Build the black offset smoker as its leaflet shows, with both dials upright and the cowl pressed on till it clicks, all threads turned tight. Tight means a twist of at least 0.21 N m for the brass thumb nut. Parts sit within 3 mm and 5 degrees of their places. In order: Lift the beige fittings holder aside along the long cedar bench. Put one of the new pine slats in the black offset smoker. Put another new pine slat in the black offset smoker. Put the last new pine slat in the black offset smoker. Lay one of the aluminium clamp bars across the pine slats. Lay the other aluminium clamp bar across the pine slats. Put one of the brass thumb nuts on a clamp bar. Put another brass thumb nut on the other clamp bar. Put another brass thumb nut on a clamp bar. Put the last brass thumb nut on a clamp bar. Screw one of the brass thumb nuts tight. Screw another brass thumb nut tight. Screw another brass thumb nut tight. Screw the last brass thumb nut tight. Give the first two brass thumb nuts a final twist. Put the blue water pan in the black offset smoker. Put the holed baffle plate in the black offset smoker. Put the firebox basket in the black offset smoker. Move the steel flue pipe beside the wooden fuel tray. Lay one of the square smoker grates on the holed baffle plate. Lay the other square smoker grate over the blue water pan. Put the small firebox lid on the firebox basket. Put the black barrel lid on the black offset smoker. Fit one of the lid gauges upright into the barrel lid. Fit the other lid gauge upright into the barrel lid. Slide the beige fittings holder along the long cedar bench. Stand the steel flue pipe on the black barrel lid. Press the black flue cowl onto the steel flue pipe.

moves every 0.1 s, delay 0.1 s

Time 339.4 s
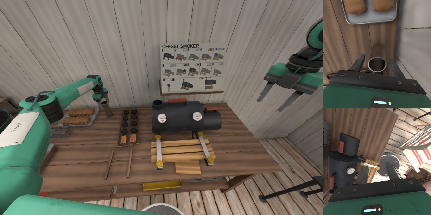C541 R596560323501600499556499417053e654537258 L384639417499600500518500598072e386568325 E506541

L500499498
L500499498500499500460
L500499498500499500460
L500499498500500500460
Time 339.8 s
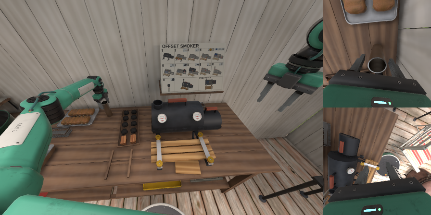C541 R596560323501600499556499417053e654537258 L384640417499600500518500598069e387568325 E506541

L500499498500500500460
L500499499500500500490
L500499499500500500490
L500499498500500500490
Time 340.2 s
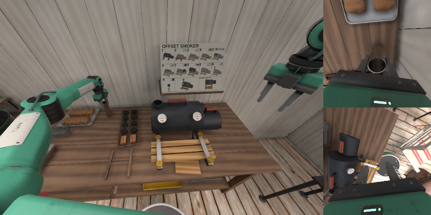C541 R596560323500600499556499417053e654537258 L384640417499600500518500598047e387568325 E506541

hold
hold
hold
hold
L502485498
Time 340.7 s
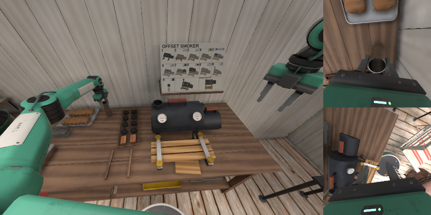C541 R596560323500600499556499417053e654537258 L384640417499600500518500598047e387568325 E506541

L504469497500501500500
L512456494500502500500
L521452490500502500500
L526451488500503500500
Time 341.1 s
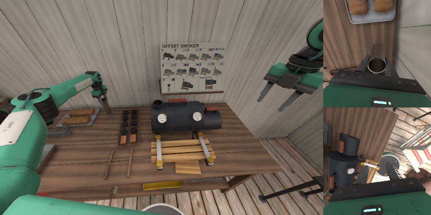C541 R596560323501600499556499417053e654537258 L386630416499600500519500598047e383563323 E506541

L527453487500503500500
L528454487500503500500
L529455487500503500500
L530455487
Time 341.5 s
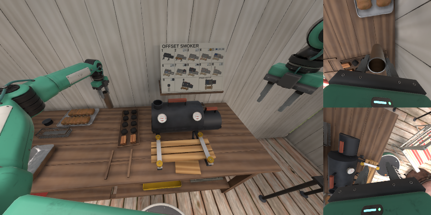C541 R596560323500600499556499417053e654537258 L397610411499600500523500597047e378553320 E506541

L530455487500502499500e504478500
L533458485500503499500
L536462483500503500500
L540467482500503500500
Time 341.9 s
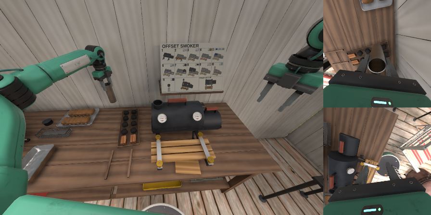C541 R596560323501600499556499417053e654537258 L410591406499600500527500596047e378544319 E506541

L543472482500503500500
L545478480499503500500
L547481479499503500500
L547484479500503500500
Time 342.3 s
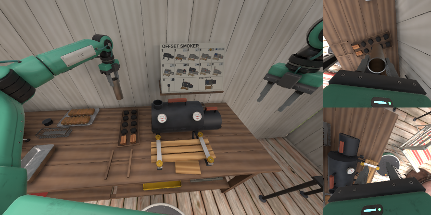C541 R596560323501600499556499417053e653537258 L429579399499600500531500595047e381539320 E506541

L548485479
L548485479500502499500
L547484479500503499500e522488510
L547485479500503500500
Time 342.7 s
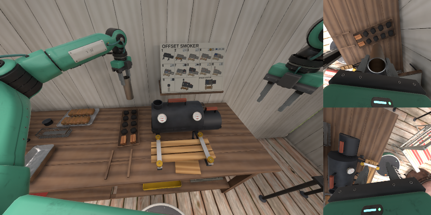C541 R596560323500600499556499417053e653537258 L450573390499600500534500594047e388536323 E506541

L547485478500503500500
L547485478500503500500
L547484479500503499500
L546485480500503499500
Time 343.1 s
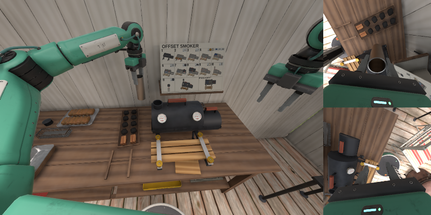C541 R596561323500600499556499417053e653537258 L470567381499600501539500592047e397531327 E506541

L543486481500502500500
L535488483500502500500
L526491487e520492503
L512495493
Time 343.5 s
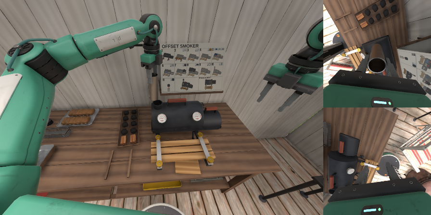C541 R596561323500600499556499417053e653537258 L490561373499600501542500591047e411526330 E506541

L502497497
hold
hold
L499499499
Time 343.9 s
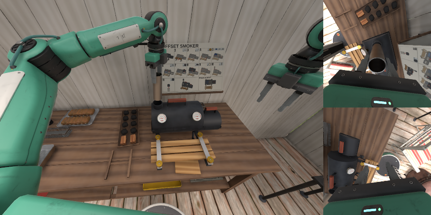C541 R596560323500600499556499417053e653537258 L492560372499600500542500591047e412525330 E506541

hold
L499503499
L498511498
L498515498499500499500
